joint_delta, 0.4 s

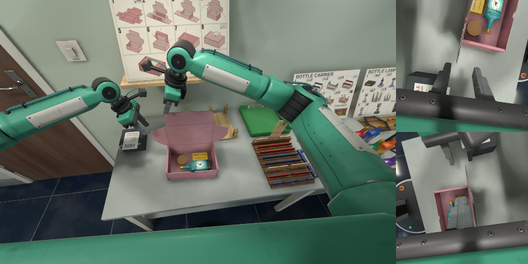R joints 79 14 -70 93 85 -87 -15, 568 85 1054, -1 36 -93, 100 1 0, 0. L joints 76 51 -81 105 93 -74 -35, 574 191 954, 0 -35 -94, -100 -6 2, 37. Torso joints 654. Base. Head -4 50. Camera 133 -5 1440, 64 -4 -77, -7 -100 0

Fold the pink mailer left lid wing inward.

R499500500501499501500501 L465461480453479532458463 T501 B500500500
